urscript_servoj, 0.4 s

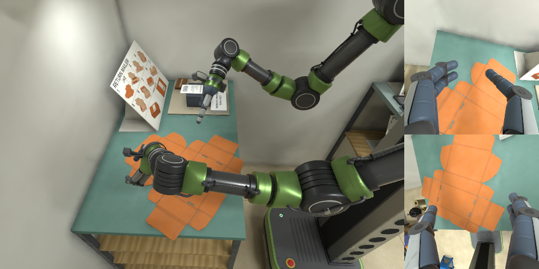R joints 8 19 103 57 -95 101, 633 -169 1072, 36 24 -90, -7 -96 -28, 126, tips 0 -75 146, 12 74 147, -12 74 147. L joints -1 38 64 57 -66 71, 831 96 1062, 66 -19 -72, -3 -97 23, 50, tips 0 34 145, 12 -33 147, -12 -33 147. Torso joints 709. Base. Camera 590 497 1646, 5 -69 -73, -100 -5 -2
servoj([0.1482, 0.3295, 1.7928, 1.0009, -1.6648, 1.7634]) # right
rq_move(0) # right
set_thumb([0.000, -0.075, 0.146]) # right
set_index([0.012, 0.074, 0.147]) # right
set_middle([-0.012, 0.074, 0.147]) # right
servoj([-0.0203, 0.6565, 1.1187, 0.9920, -1.1495, 1.2339]) # left
rq_move(154) # left
set_thumb([0.000, 0.034, 0.145]) # left
set_index([0.012, -0.033, 0.147]) # left
set_middle([-0.012, -0.033, 0.147]) # left
set_torso([0.709])
set_base([0.000, 0.000, 0.0000])

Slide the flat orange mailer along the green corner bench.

servoj([0.1488, 0.3288, 1.7899, 1.0007, -1.6641, 1.7608]) # right
servoj([-0.0211, 0.6558, 1.1148, 0.9938, -1.1457, 1.2292]) # left
rq_move(153) # left
set_thumb([0.000, 0.035, 0.145]) # left
set_torso([0.664])
